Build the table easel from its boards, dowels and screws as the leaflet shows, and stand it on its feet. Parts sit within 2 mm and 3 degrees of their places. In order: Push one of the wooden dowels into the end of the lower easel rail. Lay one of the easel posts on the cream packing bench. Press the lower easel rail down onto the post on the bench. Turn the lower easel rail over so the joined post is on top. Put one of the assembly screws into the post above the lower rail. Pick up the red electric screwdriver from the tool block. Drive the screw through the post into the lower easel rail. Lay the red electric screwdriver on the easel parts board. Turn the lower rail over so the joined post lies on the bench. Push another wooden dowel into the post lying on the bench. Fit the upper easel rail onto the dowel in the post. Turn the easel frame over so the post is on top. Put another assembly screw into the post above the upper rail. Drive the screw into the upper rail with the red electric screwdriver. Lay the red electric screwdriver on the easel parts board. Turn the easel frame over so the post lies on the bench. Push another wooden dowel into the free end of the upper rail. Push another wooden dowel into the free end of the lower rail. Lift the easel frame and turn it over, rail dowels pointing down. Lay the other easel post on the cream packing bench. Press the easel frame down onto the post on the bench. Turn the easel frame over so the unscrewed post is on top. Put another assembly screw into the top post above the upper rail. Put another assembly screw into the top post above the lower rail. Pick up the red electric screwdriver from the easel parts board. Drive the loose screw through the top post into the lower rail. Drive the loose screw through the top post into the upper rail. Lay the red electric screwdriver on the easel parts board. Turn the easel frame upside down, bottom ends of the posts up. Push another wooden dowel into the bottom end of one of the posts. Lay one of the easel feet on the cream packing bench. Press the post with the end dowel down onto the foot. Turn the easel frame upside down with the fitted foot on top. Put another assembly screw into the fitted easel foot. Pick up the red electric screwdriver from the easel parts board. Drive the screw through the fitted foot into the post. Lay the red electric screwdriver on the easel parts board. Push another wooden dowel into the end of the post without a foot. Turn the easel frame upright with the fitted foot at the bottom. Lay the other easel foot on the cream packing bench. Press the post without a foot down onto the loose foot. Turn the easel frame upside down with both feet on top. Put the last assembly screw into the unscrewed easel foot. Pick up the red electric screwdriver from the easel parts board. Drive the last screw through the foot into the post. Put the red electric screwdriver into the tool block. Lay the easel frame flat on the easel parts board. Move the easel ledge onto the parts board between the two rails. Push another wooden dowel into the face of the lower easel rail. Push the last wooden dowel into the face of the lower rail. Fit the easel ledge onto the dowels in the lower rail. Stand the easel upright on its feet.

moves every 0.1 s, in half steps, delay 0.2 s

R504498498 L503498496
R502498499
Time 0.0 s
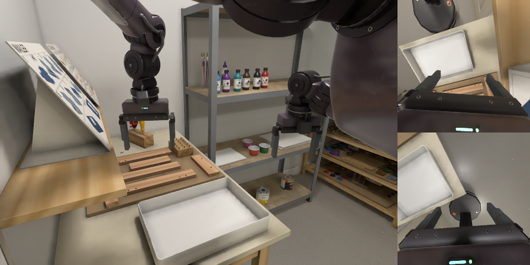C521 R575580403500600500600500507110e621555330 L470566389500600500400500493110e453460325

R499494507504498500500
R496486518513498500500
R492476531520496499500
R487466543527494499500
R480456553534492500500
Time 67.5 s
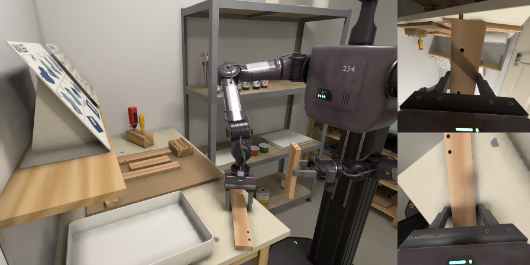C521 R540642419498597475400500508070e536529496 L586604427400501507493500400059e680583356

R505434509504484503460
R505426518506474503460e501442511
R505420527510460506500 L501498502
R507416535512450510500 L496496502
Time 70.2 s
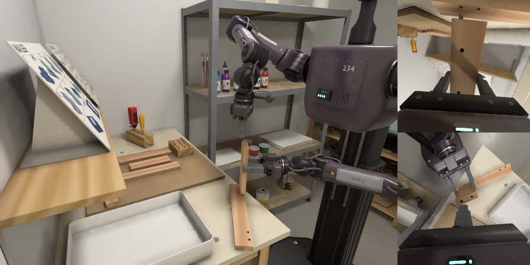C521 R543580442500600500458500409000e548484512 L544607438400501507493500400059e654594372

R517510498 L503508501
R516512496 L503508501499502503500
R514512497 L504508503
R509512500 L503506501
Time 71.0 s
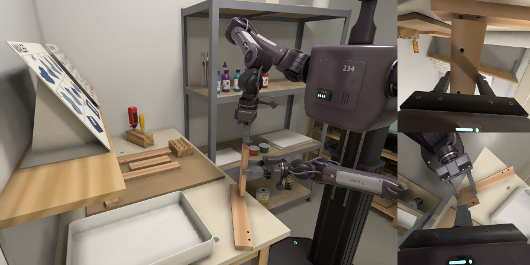C521 R547586441500600500458500409000e547487510 L545610439400500509491500400059e654594372

hold
R503500501
R503500501
hold
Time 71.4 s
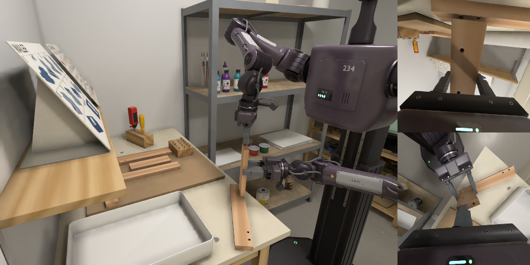C521 R547587441500600500458500409000e546487510 L545610439400499509491500400059e654594372

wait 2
R502500499
R502502499
R502504499
R503504501
R503506501
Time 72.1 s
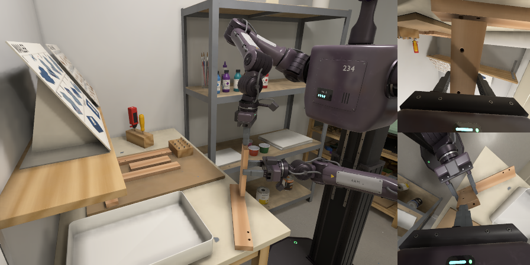C521 R547587441500600500458500409000e546488509 L545610439400500509491500400059e654594372

R502506499
R502508499 L502504499
R502510499 L503504501
R503512501 L503504501
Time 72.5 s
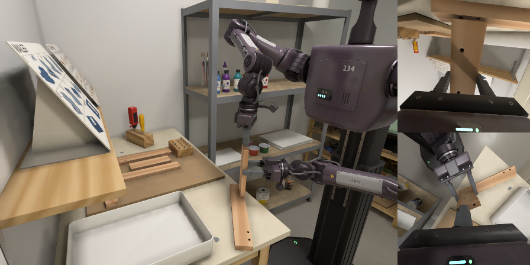C521 R547589441500600500458500409000e546488509 L544611439400500509491501400059e654594372

R503516501
R503518501 L503504501
R502520499
R502522499 L503502501
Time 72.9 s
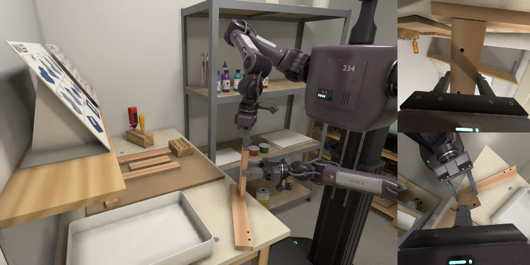C521 R547590441500600500458500409000e545489509 L544612439400500509491500400059e654594373

R502524499
R502528499
hold
R500530500
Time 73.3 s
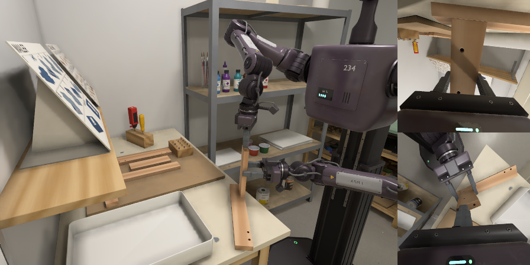C521 R547590441499600500458500409000e545489508 L545612439400499509491500400059e654594373

hold
hold
L503502501500500500521
R502530499
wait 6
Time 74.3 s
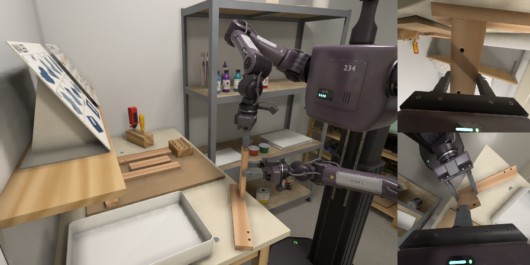C521 R547590441500600500458500409000e545489508 L545612439400500509491500400065e654594373

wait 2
R504528500
R504524500
R504514498 L495500498
R504500498e504494498 L490500498
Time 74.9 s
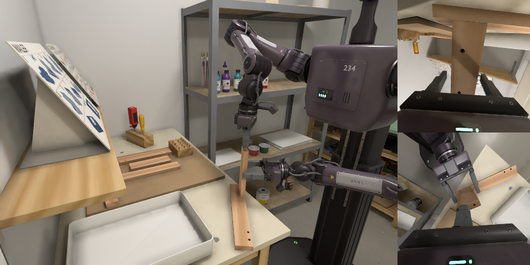C521 R547590441500600500458500409000e545489508 L545612439400500509491500400080e654594373

R504486498500498500500 L479498502
R504472500 L466496504
R505468502 L455496505
R505478502 L449496506501500502500
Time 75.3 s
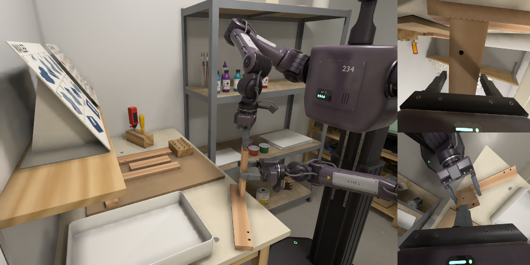C521 R547587441500600500459500409000e546487509 L539612439400500509491500400080e651595375

R503488501 L454498506e463496515
L465500502
L480500501
L491500500
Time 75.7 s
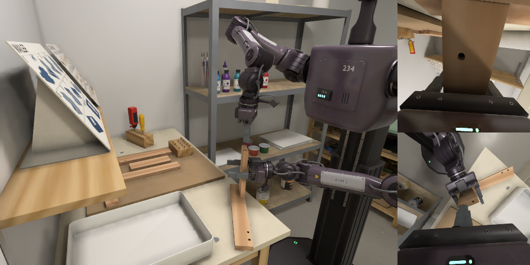C521 R547584441500600500458500409000e547485510 L529612440400499509491501400080e644595378

L498498501
hold
L502500499500500500460
R502500499 L502500499500500500460
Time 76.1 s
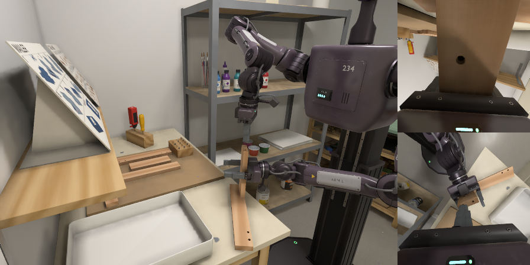C521 R547584441500600500458500409000e547485510 L527611440400499509491501400080e643594379

L502500499500500500460
L502498499500500500460
L502498499500500500460
L503498501501500502490
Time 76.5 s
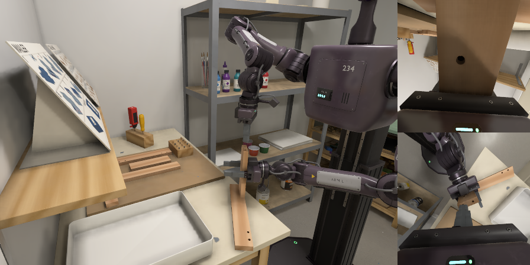C521 R547584441500600500458500409000e547485510 L527612440400499509491501400059e643594379

L503498501501500502490
L503500501500500500490
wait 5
R496502509500506500500 L504494498
R489506522500514500520 L504488498498500501500
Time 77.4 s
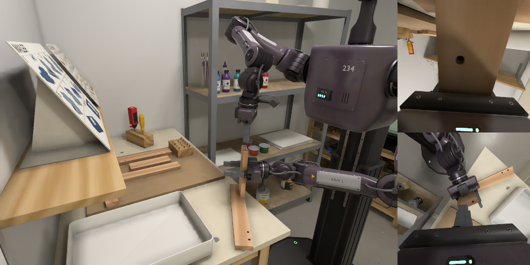C521 R547584441500600500458500409000e547485510 L527612440400499509491501400059e643594379

R476510540500524500500 L502480495488500502500
R464516557500532500500 L501474488475500504500
R454520572500540500500e508524559 L498474479462500504500
R448524582501548502500e513526563 L499474471450500504500
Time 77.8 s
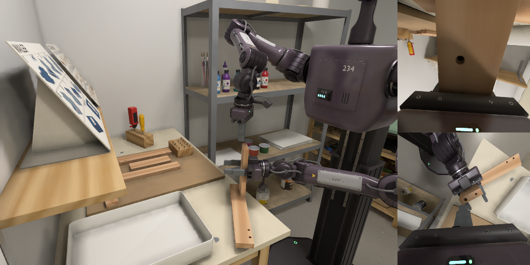C521 R541586449500600500444500417002e547489518 L527609439400499509491492401059e643594376

R444524583501550502500e514530565 L498480467444500505500
R444524583501550502500e515532560 L498484467443500507500
R444524583500550500500e515544558 L499490469445500506500
R445522585500548500500e515550555 L499498469444500505500
